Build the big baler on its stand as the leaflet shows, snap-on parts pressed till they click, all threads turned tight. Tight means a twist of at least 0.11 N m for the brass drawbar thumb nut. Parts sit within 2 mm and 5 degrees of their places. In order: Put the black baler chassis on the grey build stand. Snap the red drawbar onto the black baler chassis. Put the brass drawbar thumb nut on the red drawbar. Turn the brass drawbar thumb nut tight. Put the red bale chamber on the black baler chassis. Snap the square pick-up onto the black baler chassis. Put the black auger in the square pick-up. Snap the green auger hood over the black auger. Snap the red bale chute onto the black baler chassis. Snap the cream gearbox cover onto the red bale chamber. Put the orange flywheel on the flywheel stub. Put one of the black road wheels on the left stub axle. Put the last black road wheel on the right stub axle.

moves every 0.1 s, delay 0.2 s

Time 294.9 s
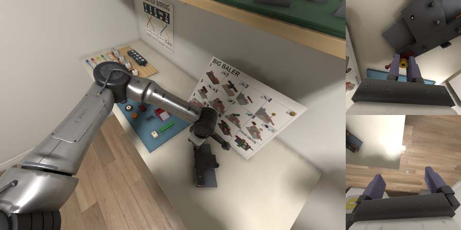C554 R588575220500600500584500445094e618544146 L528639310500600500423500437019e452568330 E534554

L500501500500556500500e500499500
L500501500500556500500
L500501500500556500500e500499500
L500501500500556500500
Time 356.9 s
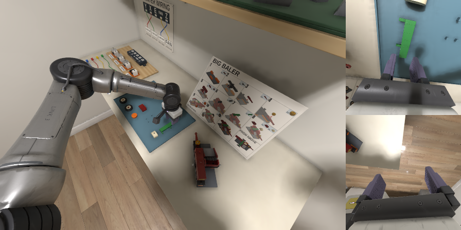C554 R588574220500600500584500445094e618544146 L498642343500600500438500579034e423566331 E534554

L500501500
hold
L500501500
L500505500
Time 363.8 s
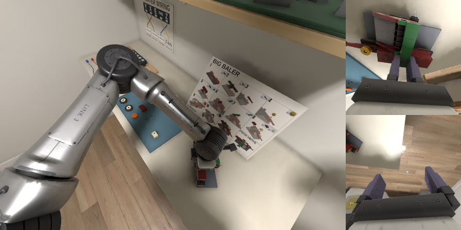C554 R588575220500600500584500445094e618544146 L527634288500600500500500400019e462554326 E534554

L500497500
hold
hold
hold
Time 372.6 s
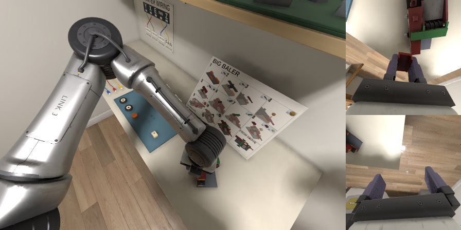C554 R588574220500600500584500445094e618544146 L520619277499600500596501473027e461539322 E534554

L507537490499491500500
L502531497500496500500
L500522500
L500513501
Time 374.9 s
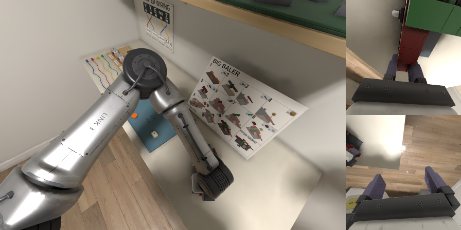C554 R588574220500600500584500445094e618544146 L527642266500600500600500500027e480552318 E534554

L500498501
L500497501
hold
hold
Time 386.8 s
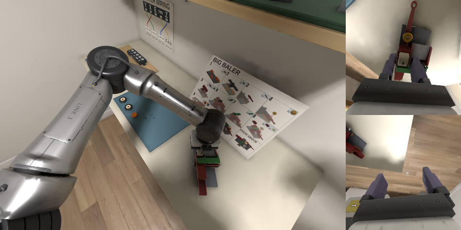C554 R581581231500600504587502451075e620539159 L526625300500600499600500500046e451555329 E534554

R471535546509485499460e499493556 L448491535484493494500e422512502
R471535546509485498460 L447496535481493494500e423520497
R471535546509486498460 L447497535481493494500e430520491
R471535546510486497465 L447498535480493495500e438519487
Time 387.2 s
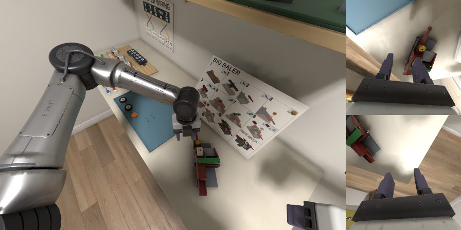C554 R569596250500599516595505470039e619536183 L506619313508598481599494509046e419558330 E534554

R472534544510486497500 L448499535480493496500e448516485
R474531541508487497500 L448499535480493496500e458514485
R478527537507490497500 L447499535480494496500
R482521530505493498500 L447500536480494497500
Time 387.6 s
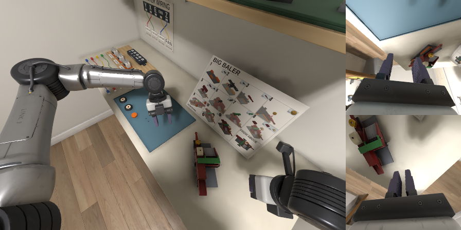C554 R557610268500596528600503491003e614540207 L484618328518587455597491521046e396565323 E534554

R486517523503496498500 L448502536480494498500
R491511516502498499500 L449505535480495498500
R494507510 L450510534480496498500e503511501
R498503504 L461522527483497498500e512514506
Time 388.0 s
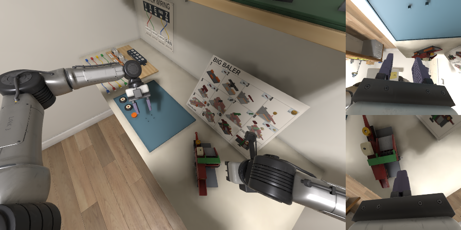C554 R549619280500594533600500500000e610544220 L461618343528569433594494533046e389571320 E534554

L474532518487498499500e518518509
L488536508492499501500e517519507
L497533502496499501500e514515505
L501525500
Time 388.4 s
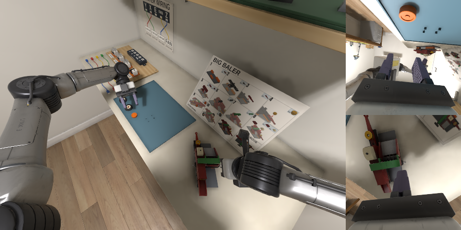C554 R549620281500594534600500500000e609545221 L445628353533551421593498538046e394577322 E534554

L501516500
L501508500
hold
hold
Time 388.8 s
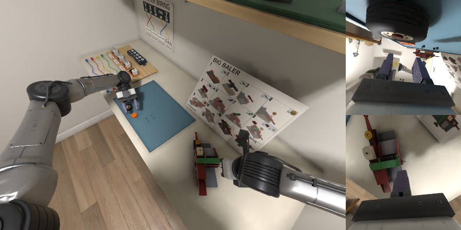C554 R549621281500594534600500500000e609545221 L445637353534549420592500539046e397581323 E534554

hold
L500504500
L500509500
L500513500
L500514500
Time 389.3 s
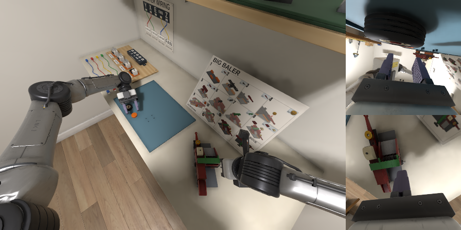C554 R549621281500594534600500500000e609545221 L445638353533550420592500538046e397582323 E534554

L500511500
L500506500
hold
hold
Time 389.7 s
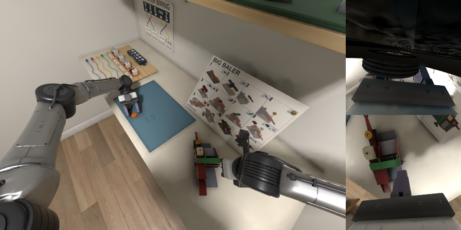C554 R549621281500594534600500500000e609545221 L445644353533550420592500539046e399585324 E534554

L500501500500501500500
L500501500500501500460
L500501500500500500460
L500501500500500500460
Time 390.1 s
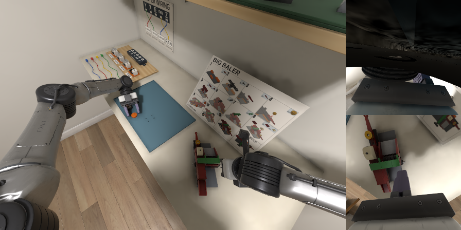C554 R549621281500594534600500500000e609545221 L445644353533551420592500538046e399584324 E534554

hold
L500501499499500499460
hold
R500500500
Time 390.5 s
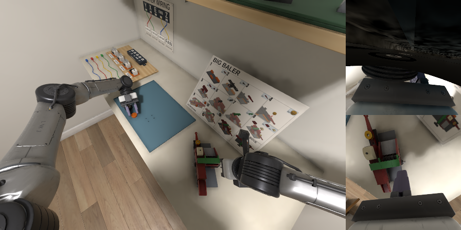C554 R549621281500594534600500500000e609545221 L445644353533551420592500538031e399584324 E534554

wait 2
L500491499
L501480498500501499500
L507466495503503496500
L515458489505505491500e482479494
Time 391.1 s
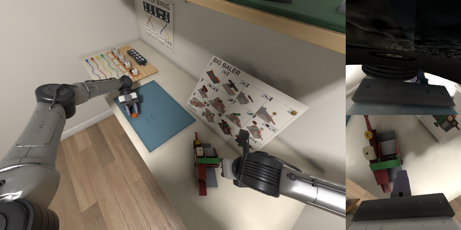C554 R549621281500594534600500500000e609545221 L445641353533550420592499538030e397583323 E534554

L524462481509508484500e481480492
L531473474513511478500
L536482470515513475500
L538489470515514475500
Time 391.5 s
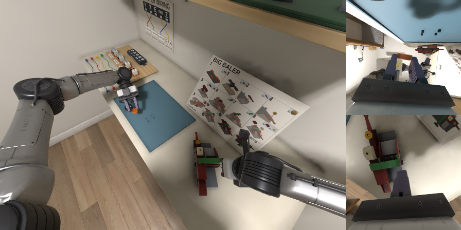C554 R549621282500594534600500500000e609545221 L453626347535553423594480528030e390576320 E534554

L538493469515514476500
L538496469516514476500
L538498469517514476500e503499502
L539499469517515477500e507500504
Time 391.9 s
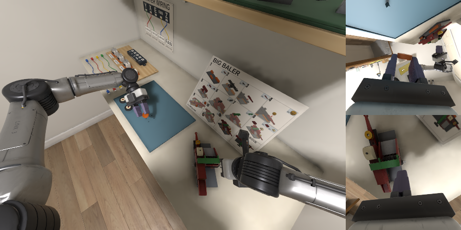C554 R549621282500594534600500500000e609546221 L469622334539557428583445501030e388577319 E534554

L539500469517515477500
R499500501 L539501468517516478500
R496501503 L538502469518516478500
R491502508 L539502469519516478500
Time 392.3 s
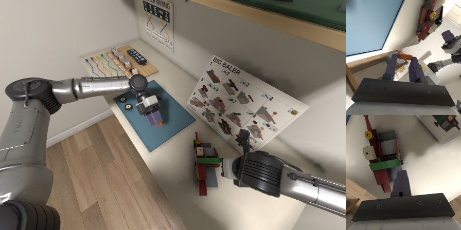C554 R549620282500594534600500500000e609545221 L485621321543561434558425468030e392577321 E534554

R483504515 L538502470518515479500e522503509
R476506521 L538503470518515481500e524505509
R474510522 L537504471516514483500e528507509
R477514520 L534507472513512486500e529506509
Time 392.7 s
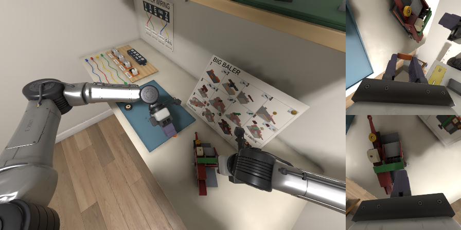C554 R545621285500594534600500500000e606546226 L500621310547564439527424441030e398579324 E534554

R485516512 L524514480509507492500e522508506
R494515504 L512520489504503496500e513511502
R499513500 L504519496
R500513500 L501514499
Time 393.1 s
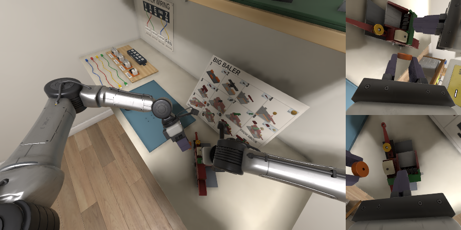C554 R535627293500594534600500500000e598551238 L514626298550566444501435424030e410583328 E534554

R500514499 L499506501501500500500
R500515499
hold
hold
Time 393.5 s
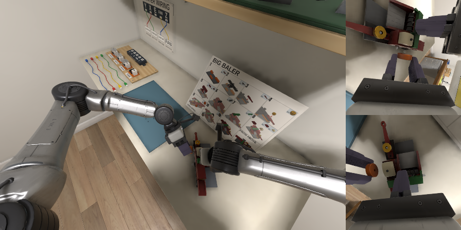C554 R535629293500594534600500500000e598552238 L515631298551566445500436423030e411585327 E534554

L499500498
hold
L499503499
L499508499
L499513499
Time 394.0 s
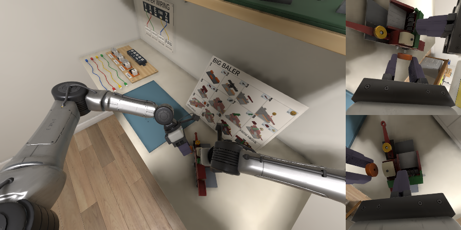C554 R535629293500594534600500500000e598552238 L515631298551566445500436423030e411585327 E534554

L500515499
L500514499
L501509499
L501504499
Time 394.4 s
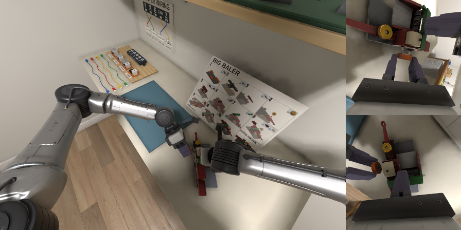C554 R535629293500594534600500500000e598552238 L515637298551566444500436424030e412588327 E534554

L502501499
L503501499
L505500499
L507500499
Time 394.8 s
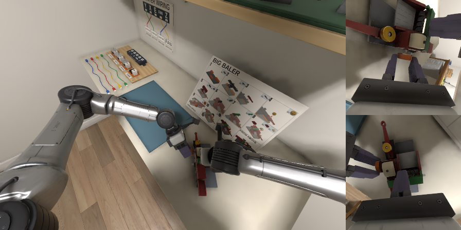C554 R535629293500594534600500501000e598552238 L516638298551566445500436423030e413589327 E534554

R499515499 L509500499
R498515499 L509501499
R497515500 L512500499500500500500
L512501499
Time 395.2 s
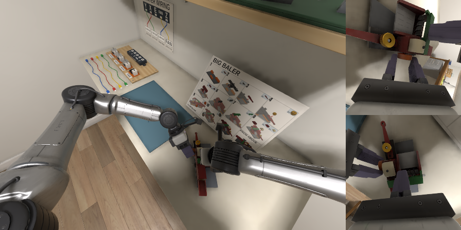C554 R535629293500594534600500500000e598552238 L518638298550566444500436424030e415589328 E534554

R496515500
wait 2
R498515500 L508501498
R499515500 L505501498
L501501498
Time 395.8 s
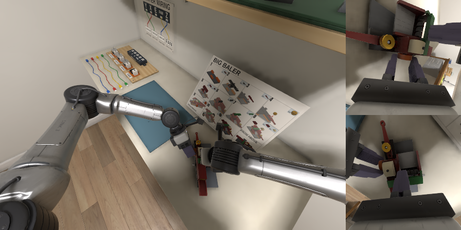C554 R535629293501594534600498500000e598551238 L519638298548567443500435424030e417589328 E534554

L498501498e496497500
L496501498
hold
L495501498
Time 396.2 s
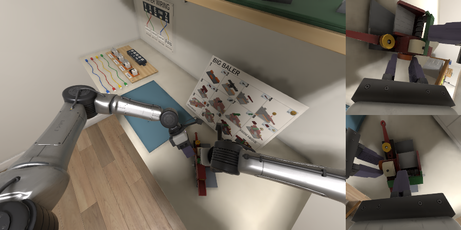C554 R535629293500594534600500501000e598552238 L518638298550566444500436423030e415589328 E534554

hold
hold
L498501499
L499501499499501500511
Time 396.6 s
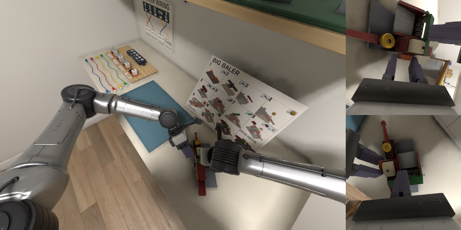C554 R535629293499594534600500501000e598552238 L518638298550566445500436423030e415589328 E534554

L500501499
L500501499500500500500
hold
L498500499
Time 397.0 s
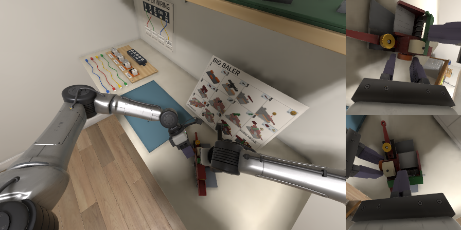C554 R535629293500594534600500501000e598552238 L519638298550566444500435424041e416589328 E534554

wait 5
L498501498
hold
hold
hold
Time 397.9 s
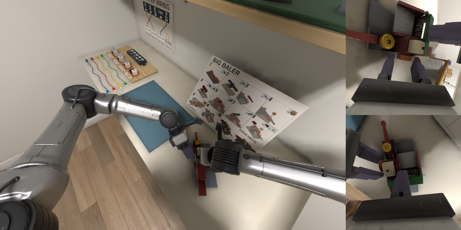C554 R535629293500594534600500501000e598552238 L519638298550566444500435424041e415589328 E534554

R500511500 L497498501
R500505500e499500501 L494495504
R500493500e498492499 L492490507
R503481497499500500500 L489485511500500500514
R517478484490501500500 L480480520503501502500
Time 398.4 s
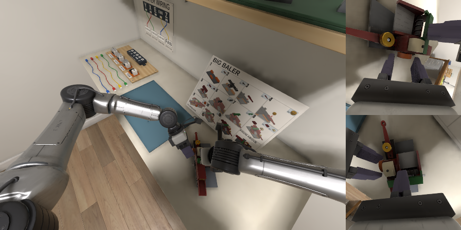C554 R535628293500594533600500500000e598550238 L517636299550566444500435424041e414588328 E534554

R531485471480501500500 L470481528508504505500
R534495467478500500500 L461488535515507508500e477476496
R529501471481500501500 L456497540520509512500e479474496
R520503480487500500500 L453501542523511515500
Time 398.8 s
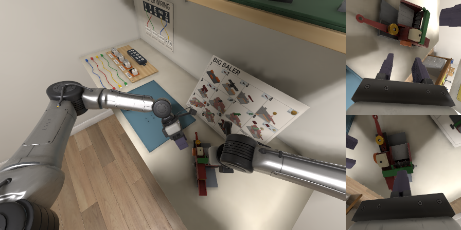C554 R544621285500599516600500500000e604545229 L507629308545573448500442419054e404580326 E534554

R512502488493500500500 L453502542524513517500
R506501494 L453502542523514518500
L453503542522515519500e490487497
L452502543521515520500e493488497
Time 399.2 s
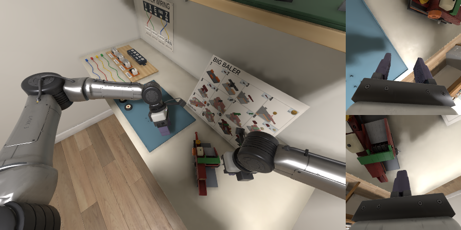C554 R551622277499600500600501500000e607546225 L487628325520593470494471405055e398572324 E534554

L452501543521515521500e494489497
L453501543520514522500e493493497
L453500542518514523500e494493497
L453499542517514524500
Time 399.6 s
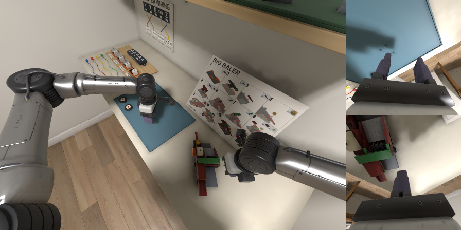C554 R551622277500600500600500500000e607546225 L467629343489599499478496403055e394568323 E534554

L453499543516514525500
L453499542515513526500
L453499542514513527500
L454499542513512527500e498500499
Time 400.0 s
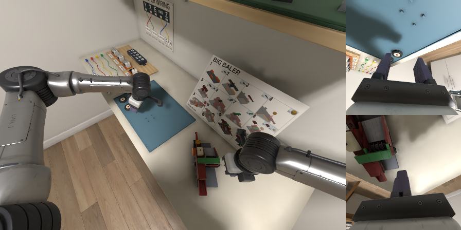C554 R551622277500600500600500500000e607546225 L447628361459587526458507409055e392567321 E534554

L454500541512510527500e500500500
L458503538510508522500e500501500
L465508532507506516500e499506500
L478516520504504510500e504507502
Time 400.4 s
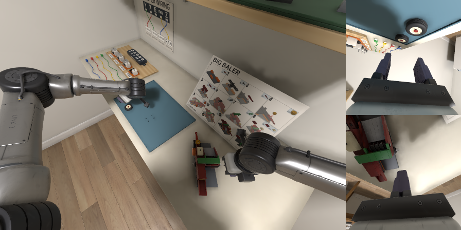C554 R551622277500600500600500500000e607546225 L428628378436561547443503418055e391568321 E534554

L491523508502502505500e507509504
L499521502
L500514500
hold
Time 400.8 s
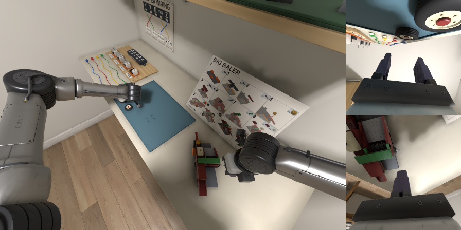C554 R551622277500600500600500500000e607546225 L420634385431550552439500421055e392570322 E534554

L501502500
hold
hold
hold
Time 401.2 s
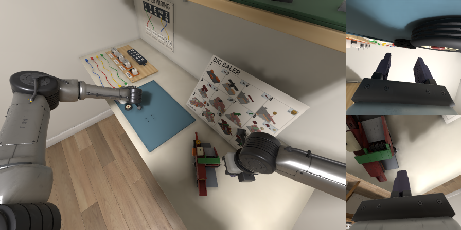C554 R551622277500600500600500500000e607546225 L420637385431550553439500421055e393571322 E534554

hold
L500500501
L501500501
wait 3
L500505501
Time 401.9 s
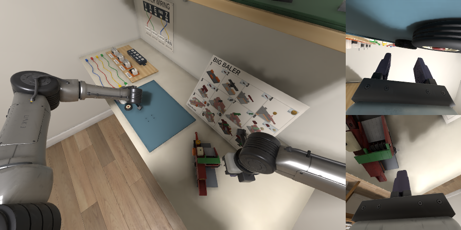C554 R551622277500600500600500500000e607546225 L420637385431550553439500421055e394571322 E534554

L500510501
L500513500
L500514500
L500510500
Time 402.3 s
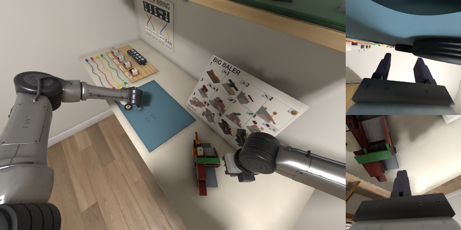C554 R551622277500600500600500500000e607546225 L420640385431550553439500421055e394572323 E534554

L500506500
hold
hold
L500501500
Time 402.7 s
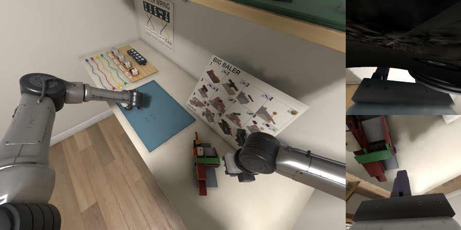C554 R551622277500600500600500500000e607546225 L420643385432550553439500421055e396574323 E534554

L500501500501500500460
L500501500501500501460
L500501500500500501460
hold
L500501500501500500460
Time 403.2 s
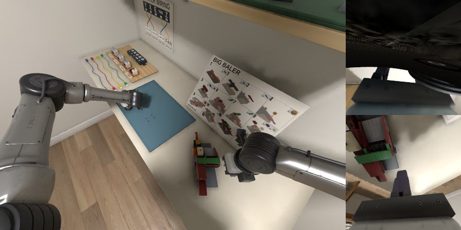C554 R551622277500600500600500500000e607546225 L420643385432550553439500421048e396574323 E534554

L500501500501499501490
L500501500501499501490
L500501500501500501490
hold
